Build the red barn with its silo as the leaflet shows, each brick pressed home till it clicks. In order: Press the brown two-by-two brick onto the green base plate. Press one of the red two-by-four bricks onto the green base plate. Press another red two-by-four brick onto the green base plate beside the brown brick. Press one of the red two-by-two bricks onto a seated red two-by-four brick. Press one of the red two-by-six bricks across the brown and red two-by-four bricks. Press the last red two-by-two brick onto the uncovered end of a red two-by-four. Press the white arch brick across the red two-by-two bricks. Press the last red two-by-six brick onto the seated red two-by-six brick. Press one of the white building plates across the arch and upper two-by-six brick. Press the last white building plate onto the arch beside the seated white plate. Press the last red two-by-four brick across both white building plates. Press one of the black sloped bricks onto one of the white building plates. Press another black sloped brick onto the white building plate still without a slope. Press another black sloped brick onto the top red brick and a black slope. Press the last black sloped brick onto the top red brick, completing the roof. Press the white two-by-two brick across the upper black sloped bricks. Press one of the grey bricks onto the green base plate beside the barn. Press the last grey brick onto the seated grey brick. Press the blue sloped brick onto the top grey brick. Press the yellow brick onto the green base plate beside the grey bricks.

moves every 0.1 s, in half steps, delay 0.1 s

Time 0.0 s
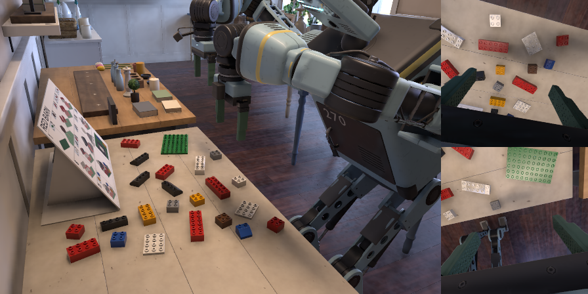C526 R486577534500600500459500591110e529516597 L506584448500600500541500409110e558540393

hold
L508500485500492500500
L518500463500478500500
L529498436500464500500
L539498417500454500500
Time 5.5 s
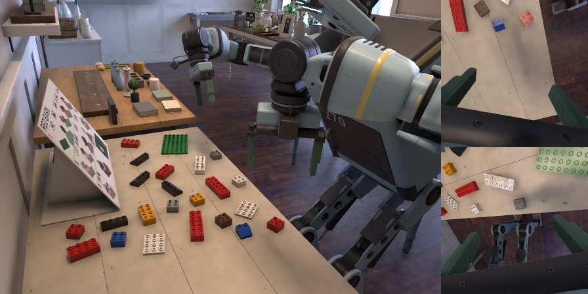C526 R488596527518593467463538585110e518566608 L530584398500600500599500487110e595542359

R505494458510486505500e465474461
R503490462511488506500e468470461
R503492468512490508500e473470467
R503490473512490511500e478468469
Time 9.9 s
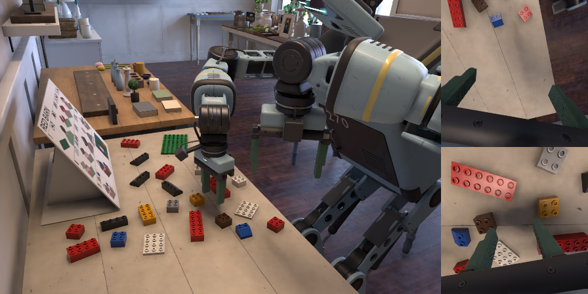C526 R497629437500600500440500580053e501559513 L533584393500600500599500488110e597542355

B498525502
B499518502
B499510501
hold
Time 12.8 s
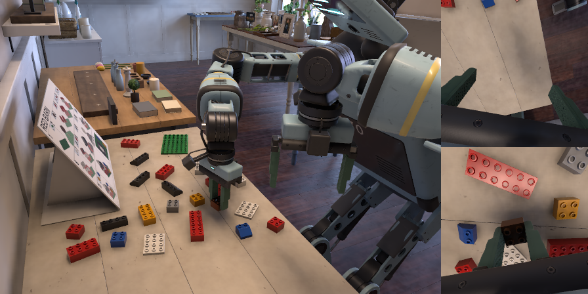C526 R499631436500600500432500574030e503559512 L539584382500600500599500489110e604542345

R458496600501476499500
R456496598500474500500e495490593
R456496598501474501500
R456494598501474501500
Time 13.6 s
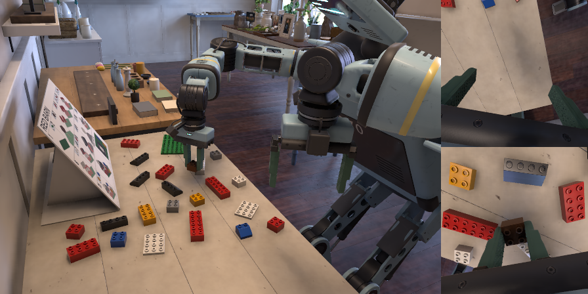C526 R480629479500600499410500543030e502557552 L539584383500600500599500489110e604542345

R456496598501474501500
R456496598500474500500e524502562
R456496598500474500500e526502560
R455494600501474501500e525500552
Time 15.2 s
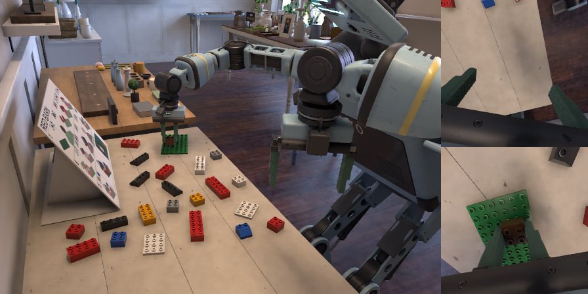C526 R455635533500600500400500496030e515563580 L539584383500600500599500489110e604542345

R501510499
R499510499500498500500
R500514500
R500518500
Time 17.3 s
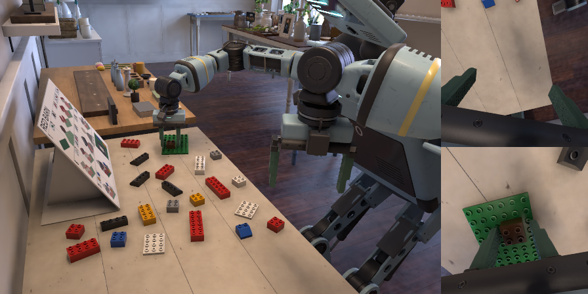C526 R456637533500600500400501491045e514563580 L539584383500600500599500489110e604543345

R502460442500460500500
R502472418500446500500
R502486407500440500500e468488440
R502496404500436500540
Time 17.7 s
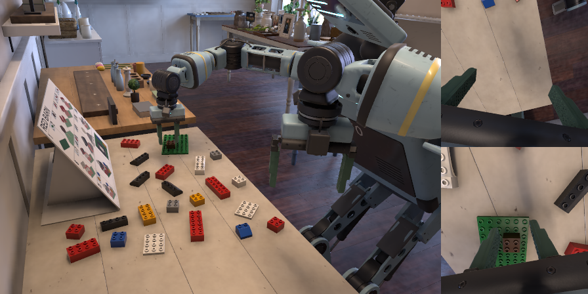C526 R456630519500600501408501461045e511561574 L539584383500600500599500489110e604543345

R503500401499434501500
R504504405500436500500
R502496407499438501500
R503498417500446500500e481496434
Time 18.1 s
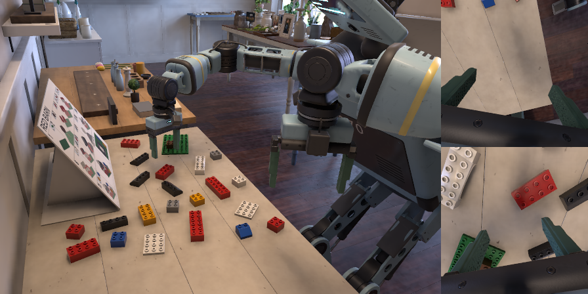C526 R457630499500600500437501423085e504561560 L539584383500600500599500489110e604542345

R502498436500458500500
R499498460499474501500
R499498484499488501500
R500500497
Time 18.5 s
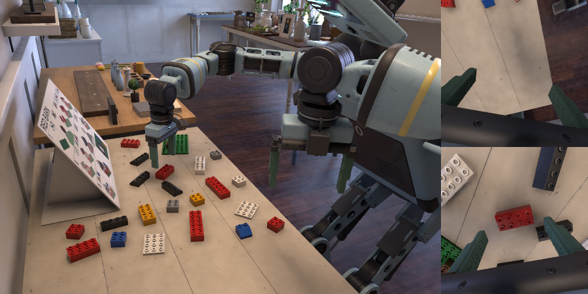C526 R457629487500600500460500408085e501560549 L539584383500600500599500489110e604543345

R500500500
hold
R500510500
R503528500
R504540499
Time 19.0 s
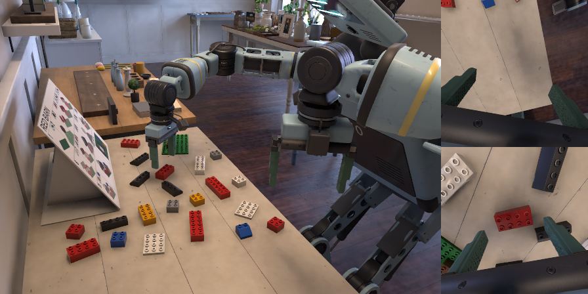C526 R457630486500600500460500408085e501561548 L539584383500600500599500489110e604543345

R501544499
R499536499
R500526500
R500512500
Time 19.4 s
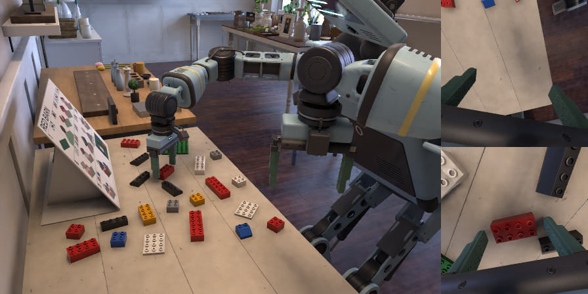C526 R457638486500600500460500408085e501565547 L539584383500600500599500488110e604543345

hold
R500502500
R500500500500500500460
R500500500500500500460
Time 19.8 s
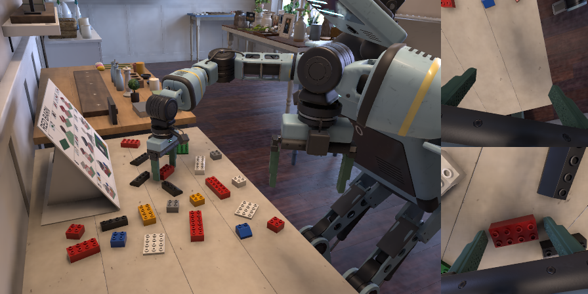C526 R458640486500600500460500408085e501566547 L539584383500600500599500489110e604543345

R500500500500500500460
R500500500500500500460
R500500500500500500490
R500500500500500500490
R500500500500500500490
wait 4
R501474507500504500500
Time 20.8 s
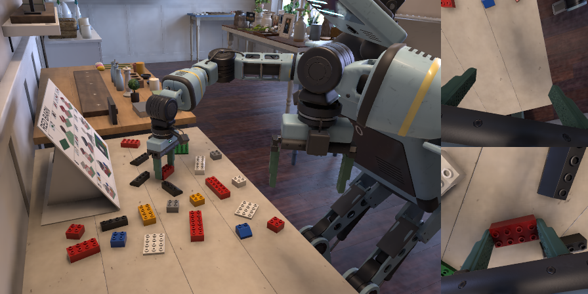C526 R458640486500600500460500408062e501566547 L539584383500600500599500489110e604543345

R502450520500510500500e504468523
R502446550500526500500
R503456581500542500500
R502468598499552499500
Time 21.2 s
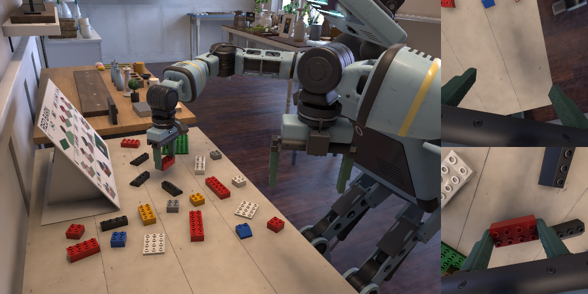C526 R458632491500600500452500412062e502561553 L539584382500600500599500489110e604543345

R503478602499556499500
R503482605501558499500e535492578
R503482605501558499500e537492571
R503482605501558499500e540496569
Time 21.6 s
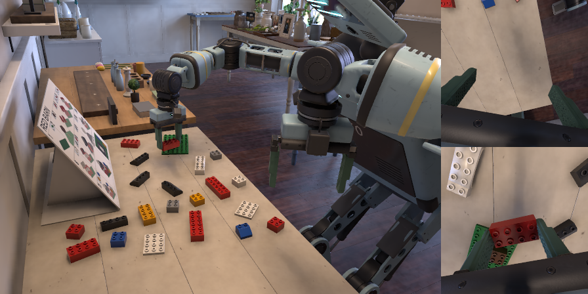C526 R458626513500600500421500439062e509559570 L539584383500600500599500488110e604543345

R503486602500556500500e540498566
R503500596500552500500
R503512584500544500500
R500530554500528500500
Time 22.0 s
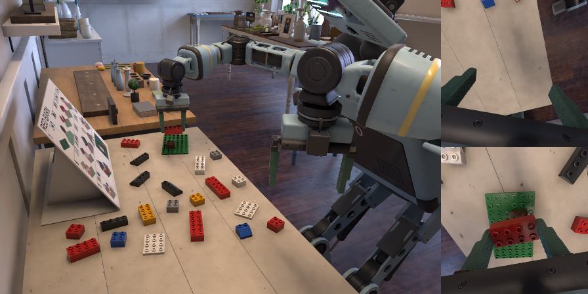C526 R459624535500600500403500476062e518559584 L539584383500600500599500488110e604543345

R499540525500514500500
R500530508
hold
hold
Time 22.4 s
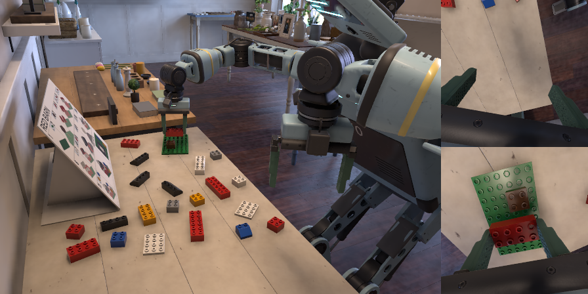C526 R459631543500600500400500490062e520562588 L539584383500600500599500489110e604543345

hold
R502506496501500499500
R503512495
R504520496
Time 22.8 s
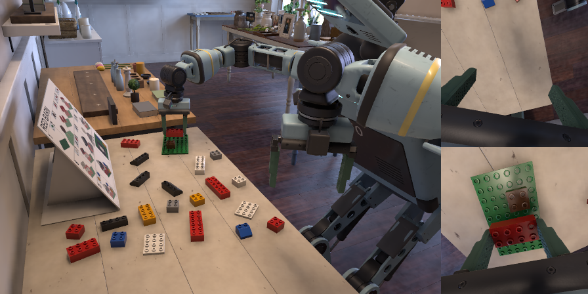C526 R459631542500600500401500490062e520562588 L539584383500600500599500489110e604543345

R501524499
R500520497
R499514496
R500510497
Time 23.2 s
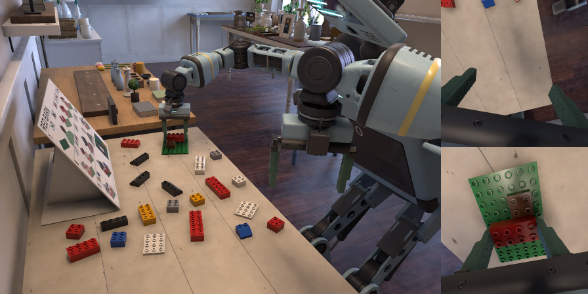C526 R460635542500600501401500490062e519563587 L539584383500600500599500488110e604543345

R500508500
R500512500
R500518500
R500522500
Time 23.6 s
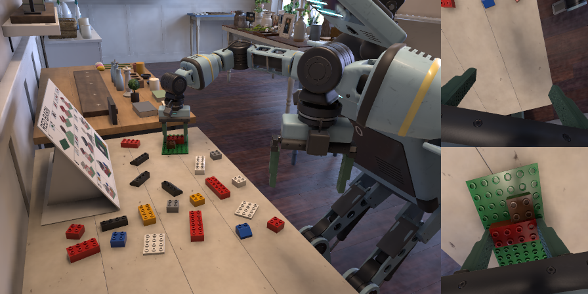C526 R460638541500600501401500490062e519564586 L539584383500600500599500488110e604543345

R500532500
R500538500
hold
R501522501e499496499
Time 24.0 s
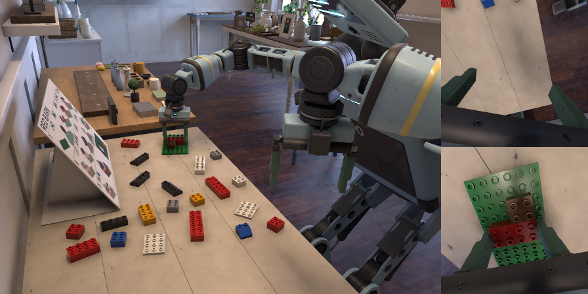C526 R460638541500600500401500490062e519565586 L540584383500600500599500488110e604543345

R501508501
R500504500
hold
hold
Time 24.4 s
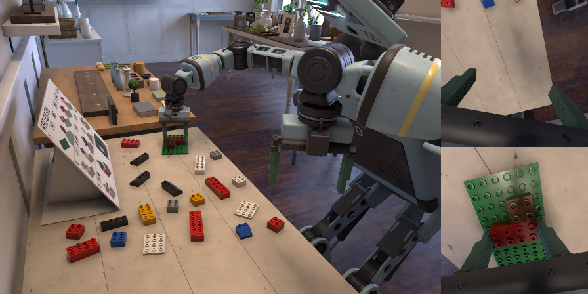C526 R459638541500600501401500490062e519563586 L539584383500600500599500489110e604543345

hold
R501504501500500500515
hold
hold
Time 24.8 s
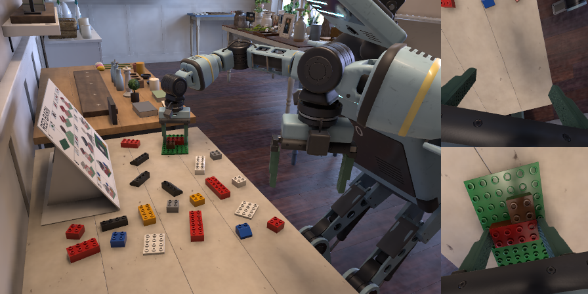C526 R459639541500600501401500490073e519563586 L539584383500600500599500489110e604543345

hold
R501498499
R505476493500502500500
R511454482
R527454455500506500500
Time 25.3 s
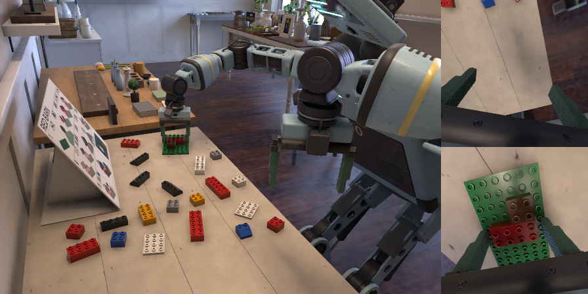C526 R460637541500600501400500491077e519563587 L539584383500600500599500489110e604543345

R542470427500508500500
R552484411500510500500
R555494408499512499509e477488472
R557500408499512499500
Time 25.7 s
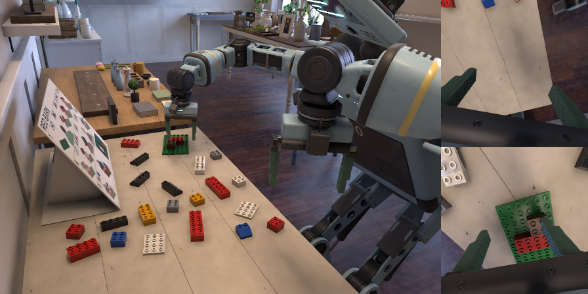C526 R468630527499600501400499496077e518561585 L539584383500600500599500489110e604543345

R556498407499510499500
R556498407499510499500
R554500411499512499500e470490449
R545500427500510500500
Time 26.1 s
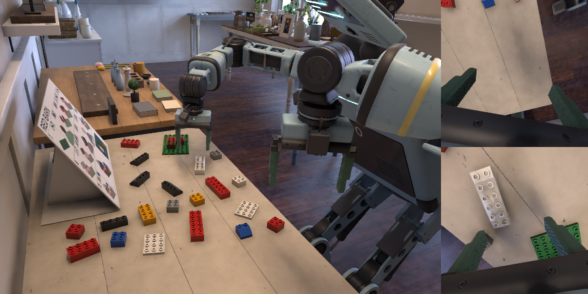C526 R480629507500600500400500504086e512560576 L539584383500600500599500489110e604543345

R533500447500506500500
R517500471
hold
hold
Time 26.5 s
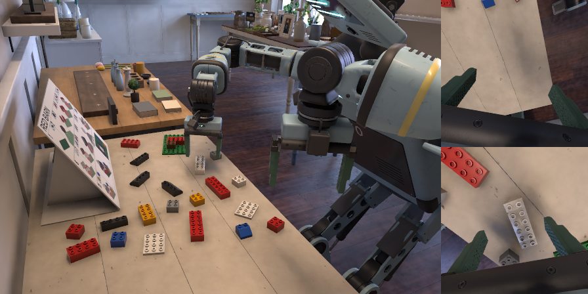C526 R487629495500600500400500510086e508558568 L539584383500600500599500489110e604543345

hold
hold
hold
B502497500
B504493500
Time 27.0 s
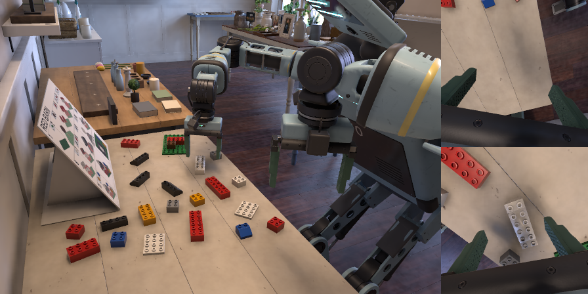C526 R487629495500600500400500509086e508558568 L539584383500600500599500488110e604543345

B507489500
B510485500
B514480500
B516476500
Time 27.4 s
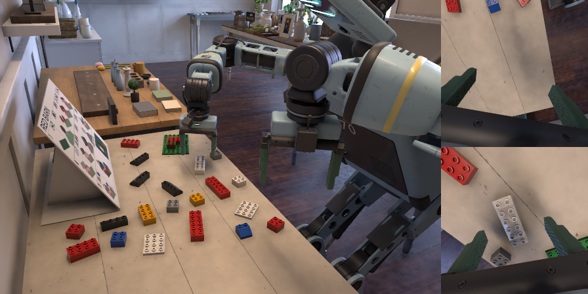C526 R482629499500600500400500509086e504558571 L534584386500600500599500489110e600543347

B518473500
B520470500
B522467500
B524465500
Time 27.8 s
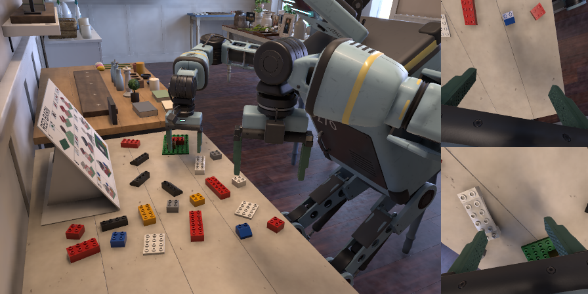C526 R470629506500600500400500509086e492558578 L521584394500600500599500488110e588543355

B525464500
B526463500
B526462500
B526462500
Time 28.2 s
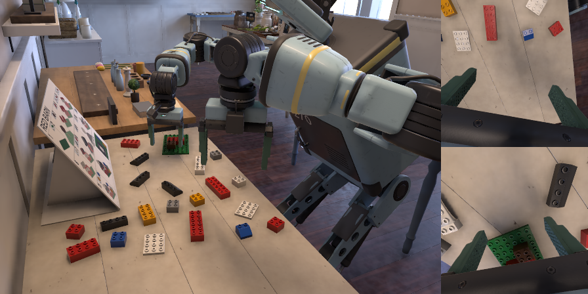C526 R453629516500600500400500509086e476558588 L505584403500600500599500489110e572543364

B525462501
B524464501
B523465500
B522468500
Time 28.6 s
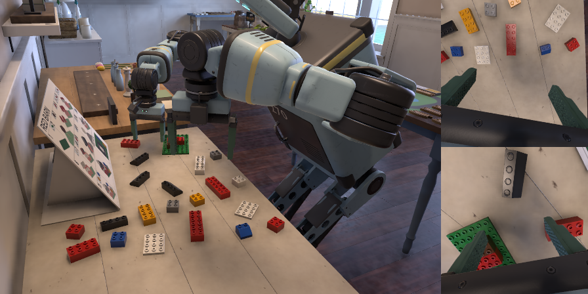C526 R437629526500600500400500509086e459558598 L488584413500600500599500489110e555543374

B520470500
B518473500
B516477500
B513481500
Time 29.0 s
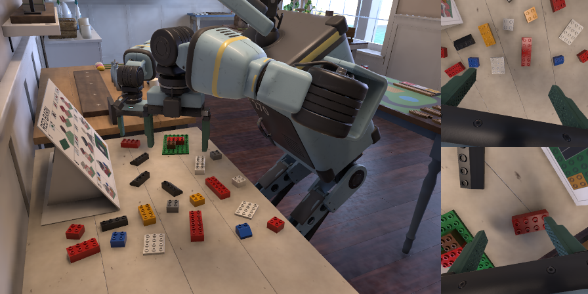C526 R424629534500600500400500509086e445558606 L475584421500600500599500489110e542543383

B510485500
B507490500
B504494500
hold
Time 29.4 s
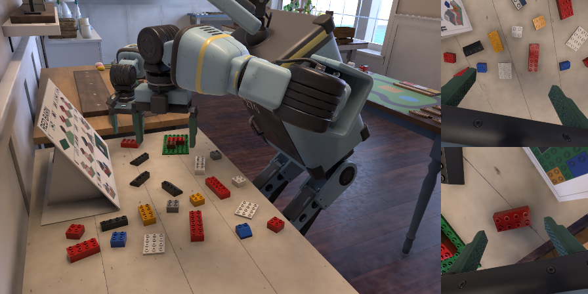C526 R417629538500600500400500509086e438558610 L469584425500600500599500489110e535543387

hold
hold
hold
hold
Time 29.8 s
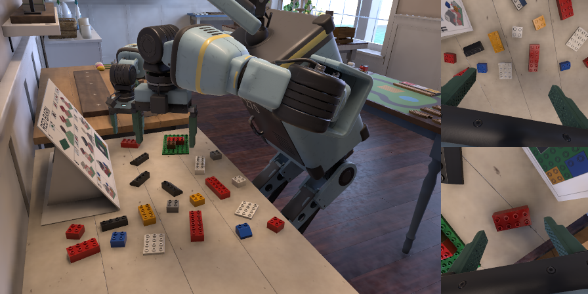C526 R418629538500600500400500509086e438558611 L469584425500600500599500489110e534543387

R503518497
R506536495
R504544496
R501538499
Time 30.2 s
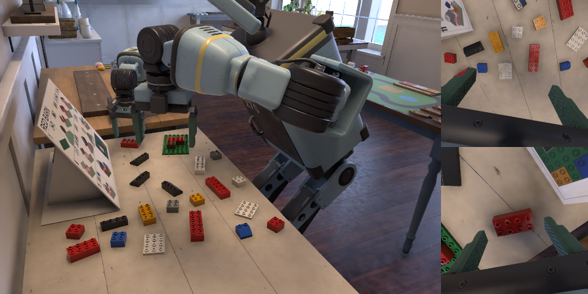C526 R418634537500600500400500509086e437560610 L469584425500600500599500489110e534543387

R500528500
R500520500
hold
hold
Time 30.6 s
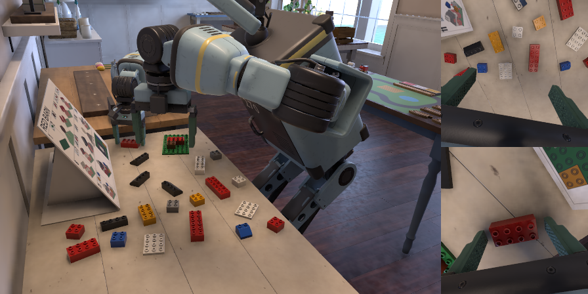C526 R418640537500600500400500509086e437563609 L469584425500600500599500489110e534543387

R499500501
R499500501500500500460
R500500500500500500460
R500500500500500500460
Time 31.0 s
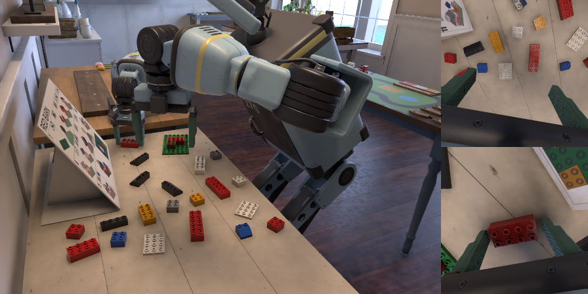C526 R418640537500600500400500509072e437563609 L469584425500600500599500489110e534543387

R500500500500500500460
R500500500500500500490
R500500500500500500490
R500500500500500500490
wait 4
R506476497
R517454495500498500500
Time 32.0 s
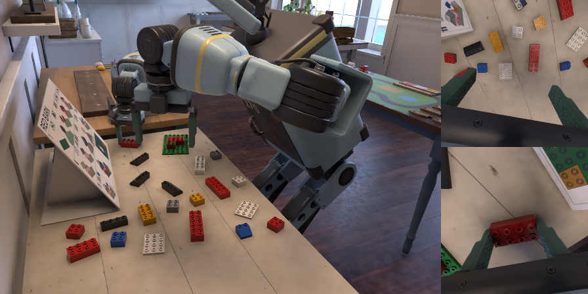C526 R418640537500600500400500509062e437563609 L469584425500600500599500489110e534543387

R545448487500494500500e503472503
R571460477500492500500e499474493
R587474471500490500500e494482481
R594484470501490499500
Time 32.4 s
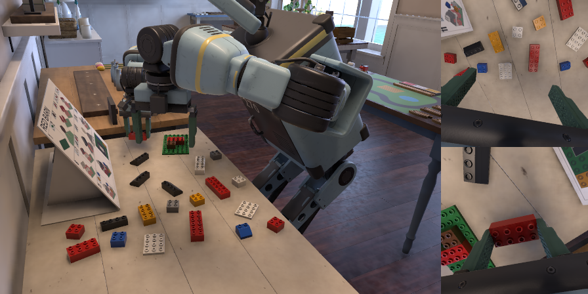C526 R429630533499600500400499505062e437558609 L469584425500600500599500489110e534543387

R598488471500488497500
R595488468499488499500
R592494471500490500500
R585500472500490500500
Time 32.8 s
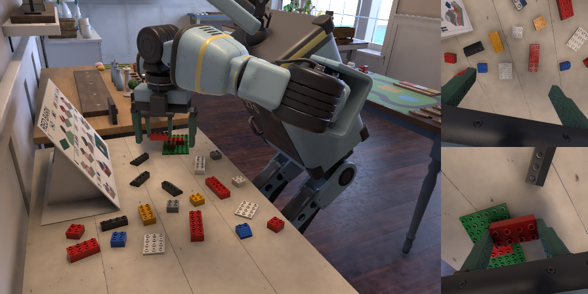C526 R450627527500600500400500497062e435556603 L469584425500600500599500489110e534543387

R562514479e488500451
R536524489500496497500
R516520497
hold
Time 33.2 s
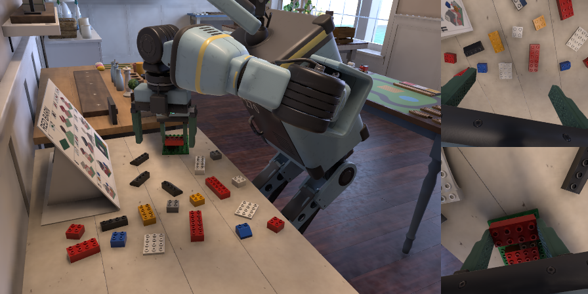C526 R461630524500600500400500492062e432557593 L469584425500600500599500489110e534543387

hold
hold
R500504506500496500500
R499510511499494501500
R498518510
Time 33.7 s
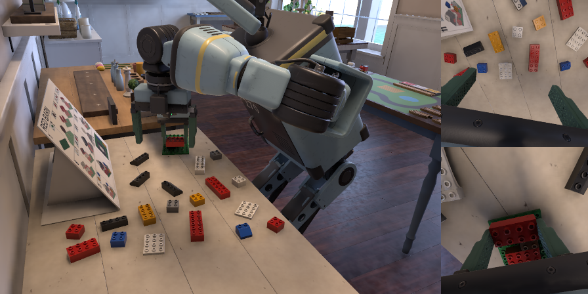C526 R462631524500600500400500490062e432558593 L469584425500600500599500489110e534543387

R498524504
R500520503
R500512503
R500510503
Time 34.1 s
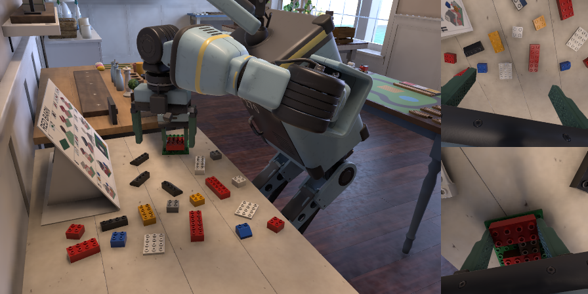C526 R461635525500600499401500489062e432560595 L469584425500600500599500489110e534543387

R499510501
R500512500
R500516500
R500522500
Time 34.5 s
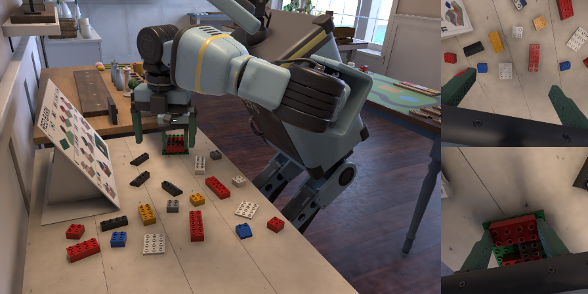C526 R461637526500600499401500489062e432562595 L469584425500600500599500489110e534543387

R500532500
R500534500501500499500
R500534500
R500520500
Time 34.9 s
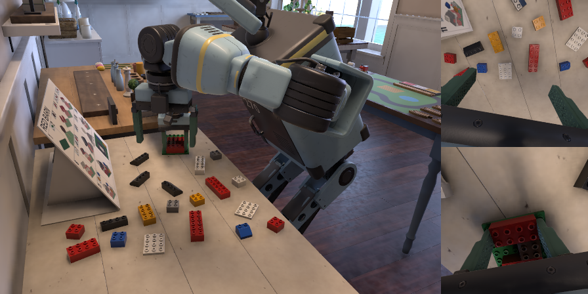C526 R461638526499600499401499489062e432563594 L470584425500600500599500489110e534543387

R500508500
R500504500
hold
hold
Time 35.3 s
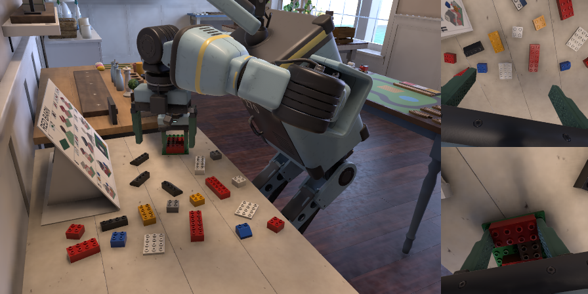C526 R461638526499600499401499489062e432563594 L469584425500600500599500489110e534543387

hold
R501504501501500499515
hold
hold
hold
